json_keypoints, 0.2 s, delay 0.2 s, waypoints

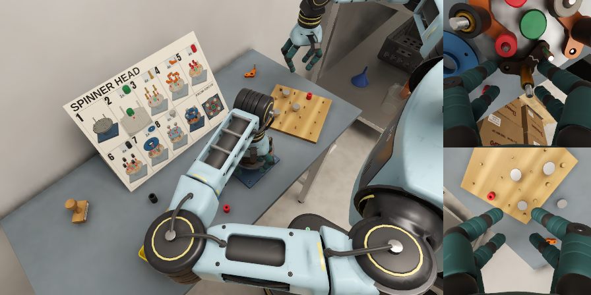R 407 -283 175, 0 0 -100, 74 67 0, 32, tips 19 -24 131, 19 24 131, -19 24 131, -19 -23 131. L 364 68 96, -2 2 -100, -78 -62 0, 46, tips 18 31 131, 19 -31 131, -19 -31 131, -19 31 131. Base. Camera 184 406 739, 36 -44 -82, -82 -57 -5
{"right": {"points": [406.4, -283.7, 295.5, 387.5, -300.7, 175.4, 425.9, -265.9, 175.6], "thumb": [18.8, -23.9, 130.8], "index": [18.6, 24.2, 131.3], "middle": [-18.6, 24.1, 130.8], "ring": [-18.6, -23.5, 130.8]}, "left": {"points": [366.8, 65.6, 216.1, 338.5, 48.0, 96.2, 390.4, 89.0, 96.2], "thumb": [18.4, 31.2, 131.2], "index": [18.6, -31.2, 131.5], "middle": [-18.6, -31.1, 131.1], "ring": [-18.6, 31.3, 131.1]}, "base": [0.0, 0.0, 0.000]}

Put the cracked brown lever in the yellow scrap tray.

{"right": {"points": [405.9, -283.1, 295.2, 388.0, -301.2, 175.1, 426.4, -266.2, 175.3], "thumb": [18.8, -23.9, 131.6], "index": [18.6, 24.1, 131.3], "middle": [-18.6, 23.6, 130.9], "ring": [-18.6, -23.4, 130.9]}, "left": {"points": [367.5, 65.7, 216.7, 348.3, 55.2, 96.8, 381.7, 82.1, 96.8], "thumb": [18.4, 24.2, 131.3], "index": [18.6, -23.6, 131.5], "middle": [-18.6, -23.1, 131.1], "ring": [-18.6, 23.3, 131.1]}, "base": [-0.1, 0.0, 0.000]}
